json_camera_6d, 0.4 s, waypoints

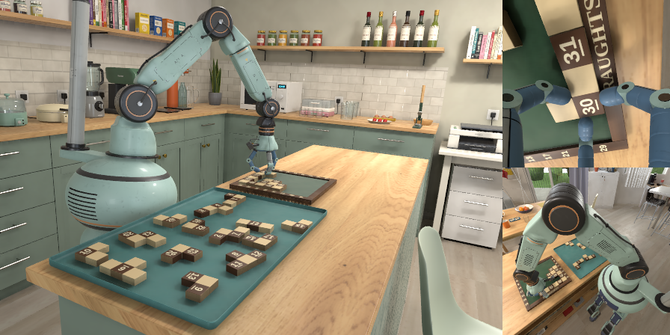R 50 21 1479, -4 98 21, -30 -22 93, 36, tips 0 -28 133, 22 12 133, -22 12 133. Base. Camera 1245, 5 -97 -24
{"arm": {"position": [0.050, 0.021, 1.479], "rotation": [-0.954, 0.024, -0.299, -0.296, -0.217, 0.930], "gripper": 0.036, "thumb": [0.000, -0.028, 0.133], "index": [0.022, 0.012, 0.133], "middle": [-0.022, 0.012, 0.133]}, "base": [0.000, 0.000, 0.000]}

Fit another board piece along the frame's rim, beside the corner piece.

{"arm": {"position": [0.050, 0.021, 1.479], "rotation": [-0.954, 0.023, -0.298, -0.296, -0.216, 0.930], "gripper": 0.048, "thumb": [0.000, -0.032, 0.133], "index": [0.027, 0.015, 0.133], "middle": [-0.027, 0.015, 0.133]}, "base": [0.000, 0.000, 0.000]}
